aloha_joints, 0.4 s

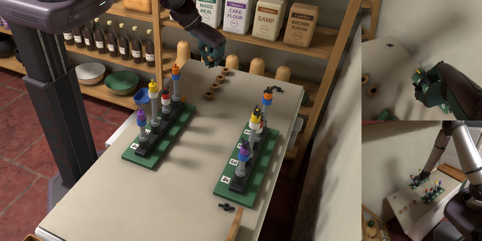R joints 4 45 17 114 16 -17 -29, 539 122 225, 3 1 -100, 96 29 4, 4, tips 15 34 124, 16 60 125, 7 45 63, -10 41 57, -22 41 51. Torso joints 932. Base. Camera 870 -681 739, -36 66 -66, 88 48 0
[0.064, 0.780, 0.303, 1.998, 0.274, -0.302, -0.505, 0.04, 0.015, 0.034, 0.124, 0.016, 0.060, 0.125, 0.007, 0.045, 0.063, -0.010, 0.041, 0.057, -0.022, 0.041, 0.051, 0.932, 0.000, 0.000, 0.000]

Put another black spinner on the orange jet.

[0.264, 0.554, 0.417, 2.315, 0.213, -0.361, -0.446, 0.00, 0.016, 0.043, 0.122, 0.017, 0.051, 0.122, 0.007, 0.045, 0.062, -0.011, 0.042, 0.057, -0.021, 0.041, 0.052, 0.932, 0.000, 0.000, 0.000]
